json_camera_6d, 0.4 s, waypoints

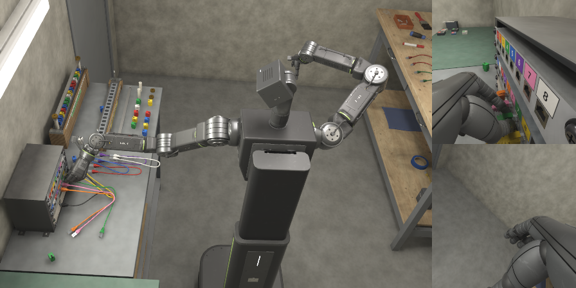R 365 -337 2106, -8 70 71, -2 -71 70, 81, tips 13 -10 103, 18 89 104, 3 90 105, -11 90 102, -24 88 86. L -616 144 1869, -71 56 43, -9 -68 72, 0, tips 12 -31 103, 13 -50 106, 6 -37 53, -8 -36 47, -18 -35 43. Base. Camera 1588, 8 -70 -71
{"right": {"position": [0.365, -0.337, 2.106], "rotation": [-0.996, -0.043, -0.073, -0.021, -0.714, 0.700], "gripper": 0.081, "thumb": [0.013, -0.010, 0.103], "index": [0.018, 0.089, 0.104], "middle": [0.003, 0.090, 0.105], "ring": [-0.011, 0.090, 0.102], "little": [-0.024, 0.088, 0.086]}, "left": {"position": [-0.616, 0.144, 1.869], "rotation": [-0.697, -0.474, -0.538, -0.094, -0.683, 0.724], "gripper": 0.000, "thumb": [0.012, -0.031, 0.103], "index": [0.013, -0.050, 0.106], "middle": [0.006, -0.037, 0.053], "ring": [-0.008, -0.036, 0.047], "little": [-0.018, -0.035, 0.043]}, "base": [0.000, 0.000, 0.000]}

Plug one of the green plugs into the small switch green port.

{"right": {"position": [0.365, -0.337, 2.106], "rotation": [-0.997, -0.043, -0.072, -0.020, -0.714, 0.699], "gripper": 0.081, "thumb": [0.013, -0.010, 0.103], "index": [0.018, 0.089, 0.104], "middle": [0.003, 0.090, 0.105], "ring": [-0.011, 0.090, 0.102], "little": [-0.024, 0.088, 0.086]}, "left": {"position": [-0.622, 0.144, 1.870], "rotation": [-0.699, -0.472, -0.538, -0.096, -0.683, 0.724], "gripper": 0.000, "thumb": [0.020, -0.055, 0.092], "index": [0.020, -0.021, 0.090], "middle": [0.006, -0.038, 0.054], "ring": [-0.008, -0.037, 0.047], "little": [-0.018, -0.035, 0.043]}, "base": [0.000, 0.000, 0.000]}
